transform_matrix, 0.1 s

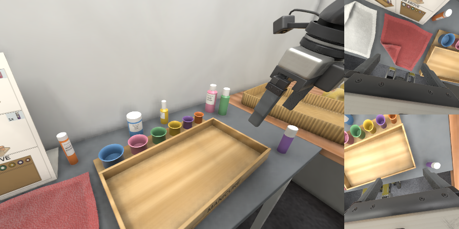R 243 -360 174, 25 0 -97, 0 -100 0, 110. L 330 132 200, 0 0 -100, 12 -99 0, 110. Base. Head -31 31. Camera 118 -46 325, 74 -44 -51, -51 -86 0
right matrix: 0.969 0.004 0.247 0.243 0.005 -1.000 -0.002 -0.360 0.247 0.004 -0.969 0.174; gripper: 0.110
left matrix: 0.992 0.125 0.002 0.330 0.125 -0.992 0.000 0.132 0.002 0.000 -1.000 0.200; gripper: 0.110
base: 0.000 0.000 0.000
head: -0.534 0.539

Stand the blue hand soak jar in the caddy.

right matrix: 0.963 0.004 0.269 0.238 0.004 -1.000 0.001 -0.363 0.269 0.000 -0.963 0.170
left matrix: 0.991 0.133 0.002 0.329 0.133 -0.991 0.000 0.141 0.002 0.001 -1.000 0.200
